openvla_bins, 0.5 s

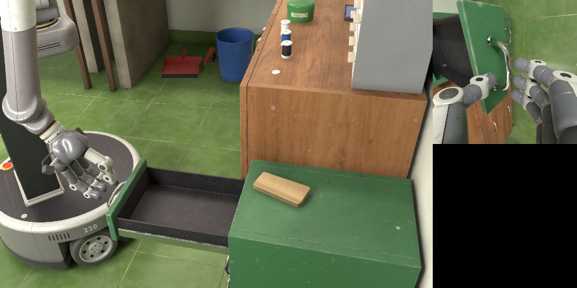R -298 103 1212, 62 70 35, -72 32 62, 27, tips 0 -26 176, 30 24 178, 0 24 178, -30 24 178. Camera 859, -5 -81 -59

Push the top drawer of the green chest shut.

128 134 132 113 117 124 46 128 128 128 128 128 128 128 128 128 128 128 128
